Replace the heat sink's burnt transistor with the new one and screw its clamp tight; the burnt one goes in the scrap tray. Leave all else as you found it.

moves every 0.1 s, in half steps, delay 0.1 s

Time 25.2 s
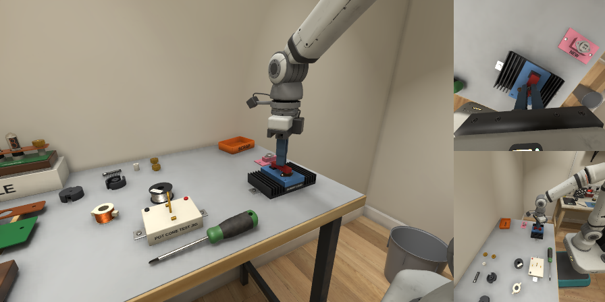C521 R531560377500600500529500596007e566452306

R500500500502380500500
R500500500502380500500
R500500500500378500500
R500500500500378500500
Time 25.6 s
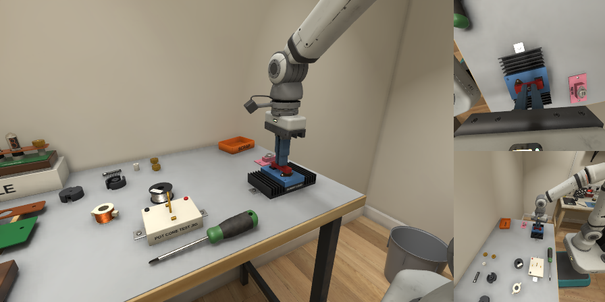C521 R530560377500600500449500586007e566452306

R500500500500378500500
R500500500502380500500
R500500500502378500500
R500500500502378500500
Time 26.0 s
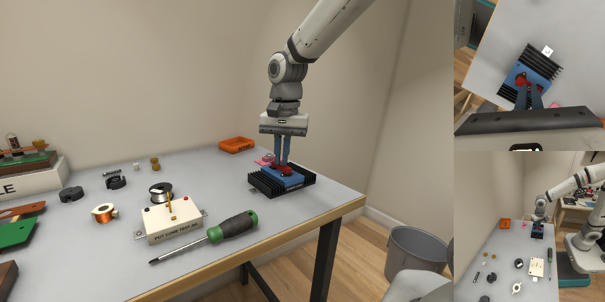C521 R530560377500600500402500520007e566452306

R500500500500404500510
R500500500500448500508
hold
hold
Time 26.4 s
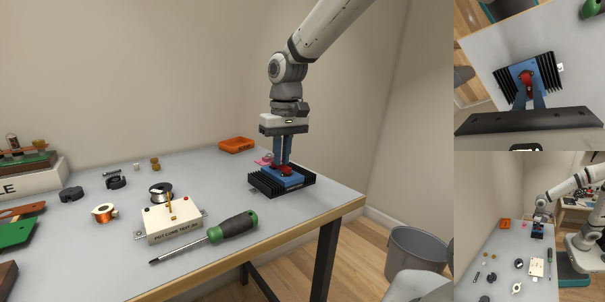C521 R530560377500600500403500475017e566452306

R500500500500526500500
R500500500500570500500
R500500500500606500500
R500500500500620500500
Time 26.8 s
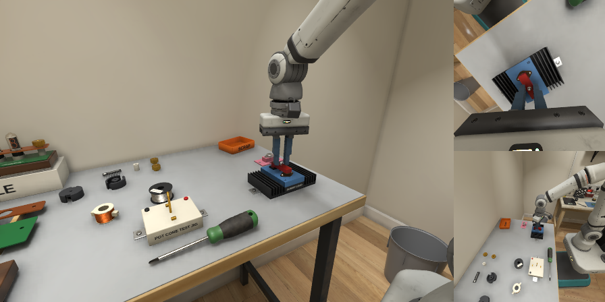C521 R530560377500600500400500505015e566452306

R500498500500622500500
R500498500500622500500
R500500500500620500500
R500500500500620500500
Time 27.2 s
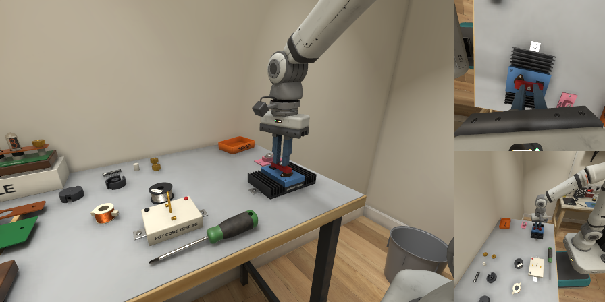C521 R530560377500600500437500578015e566452306

R500500500498622501500
R500500500500622502500
R500500500500622500500
R500500500500620500500
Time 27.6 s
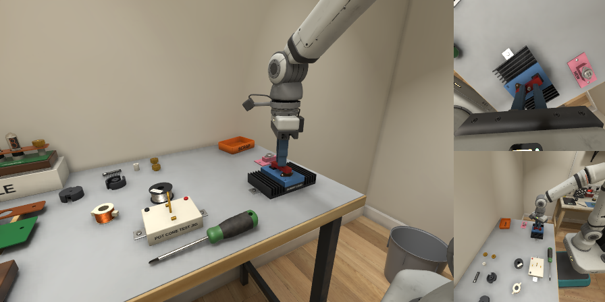C521 R530560377500600500525500597015e566452306

R500500500498620500500
R502500500498622501500
R500500500500622500500
R500500500500622500500
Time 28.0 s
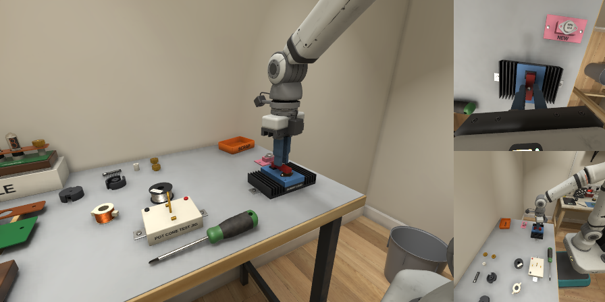C521 R531560377500600500589500546015e566452306

R500500500500620500500
R500500500500622502500
R500498500500622500500
R500498500500622500500
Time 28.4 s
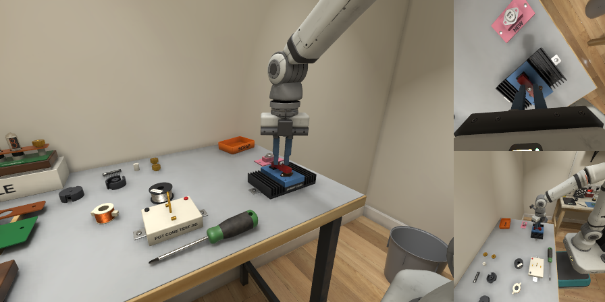C521 R531560377500600500594500465015e566452306

R500500500500620500500
R500500498500620502500
R500500500500622502500
R500500500500622500500
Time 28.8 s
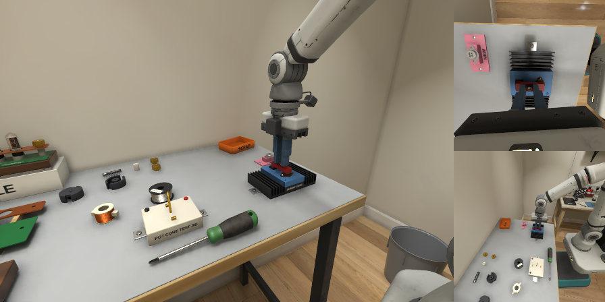C521 R530560377500600500547500412015e566452306

R500500500500622500500
R500500500500620500500
R500500500500620502500
R500500500500622502500
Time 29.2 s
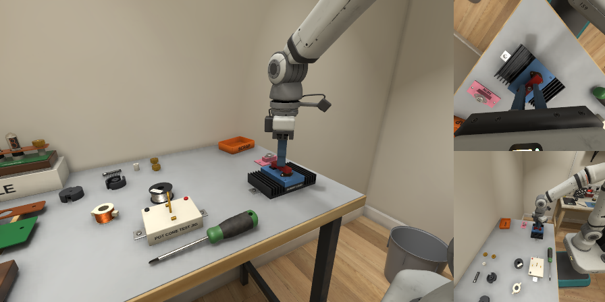C521 R530560377500600500456500410015e566452306

R500500500500598500500
R500498500500552500500
hold
hold
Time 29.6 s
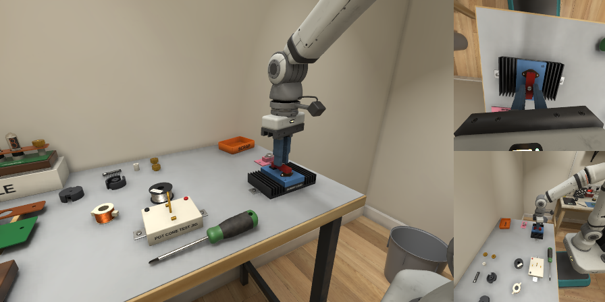C521 R530560377500600500422500438015e566452306

hold
R500500500500500500485
hold
hold
hold
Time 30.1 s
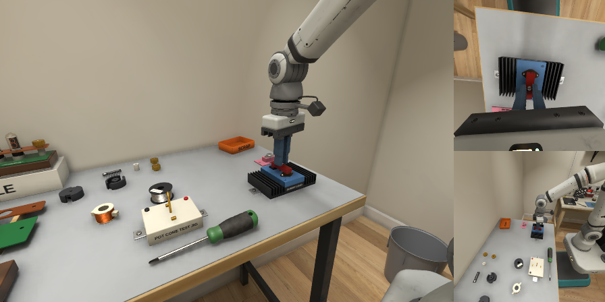C521 R530560377500600500422500438009e566452306

hold
hold
R500500500500492500500
R500500500500454500500
R500500500500410498500
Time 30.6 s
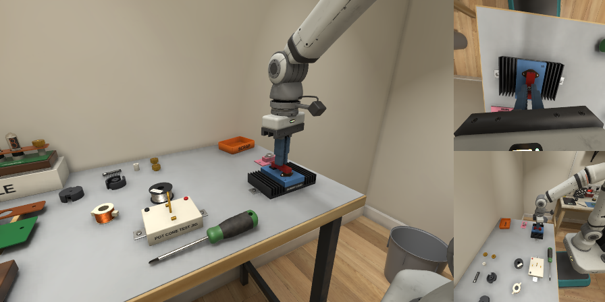C521 R530560377500600500429500429008e566452306

R500500500500384498500
R500500500500380500500
R502500500500380500500
R502500500500378500500
